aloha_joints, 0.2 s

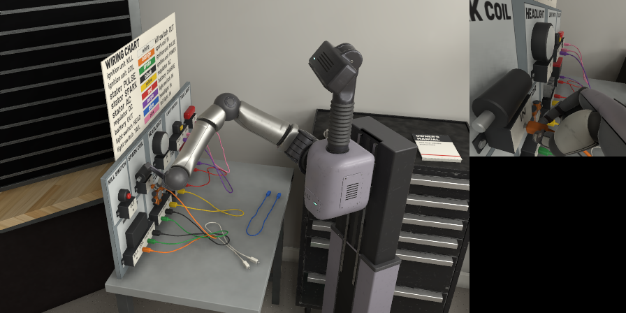R joints 127 32 33 94 83 98 17, 524 -324 237, 50 -51 -70, -71 -70 0, 0, tips 10 31 104, 13 49 106, 5 38 53, -8 36 47. Torso joints 789. Base. Camera 836 1043 1122, -35 -80 -49, -91 40 -1
[2.221, 0.559, 0.581, 1.644, 1.450, 1.714, 0.295, 0.00, 0.010, 0.031, 0.104, 0.013, 0.049, 0.106, 0.005, 0.038, 0.053, -0.008, 0.036, 0.047, 0.789, 0.000, 0.000, 0.000]

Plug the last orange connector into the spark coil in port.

[2.181, 0.534, 0.589, 1.554, 1.469, 1.717, 0.275, 0.00, 0.018, 0.065, 0.084, 0.021, 0.013, 0.082, 0.005, 0.038, 0.053, -0.008, 0.035, 0.047, 0.789, 0.000, 0.000, 0.000]
